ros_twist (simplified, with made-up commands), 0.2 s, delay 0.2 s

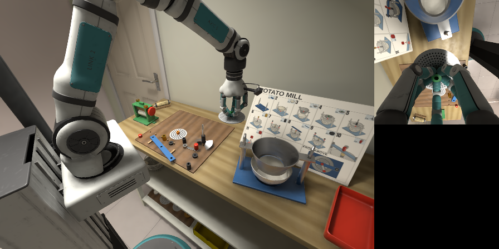R 582 -45 1278, 0 1 -100, -73 68 0, 14, tips 0 -15 145, 14 -5 145, 9 12 146, -9 12 145, -15 -5 146. Base. Camera 96 -456 1650, 44 70 -56, 81 -58 -10

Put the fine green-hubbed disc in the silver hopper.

twist: {linear: {x: 0.053, y: -0.229, z: -0.025}, angular: {x: 0.00, y: 0.00, z: 0.00}}
gripper: {position: 0.001}
thumb: {thumb_x: 0.000, thumb_y: 0.000, thumb_z: 0.000}
index: {index_x: 0.000, index_y: 0.000, index_z: 0.000}
middle: {middle_x: 0.000, middle_y: 0.000, middle_z: 0.000}
ring: {ring_x: 0.000, ring_y: 0.000, ring_z: 0.000}
little: {little_x: 0.000, little_y: 0.000, little_z: 0.000}
cmd_vel: {linear: {x: 0.000, y: 0.000}, angular: {z: 0.00}}
